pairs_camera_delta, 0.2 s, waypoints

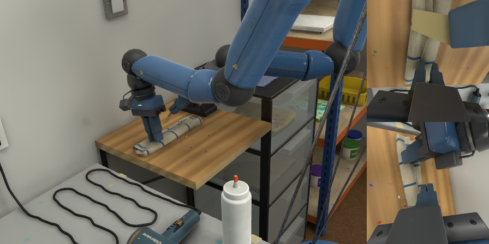R -25 -39 1180, -67 62 41, -61 -77 16, 1. L -81 43 1152, 23 92 31, 73 5 -68, 14. Base. Camera 579, -7 -89 -44

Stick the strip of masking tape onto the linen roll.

R: position x=-9 y=+5 z=-3 rotation rx=+0.2 ry=-0.2 rz=+0.2 grip=-1 | L: position x=+0 y=+0 z=+0 | base forward=+0 left=+0 turn_left=+0.0
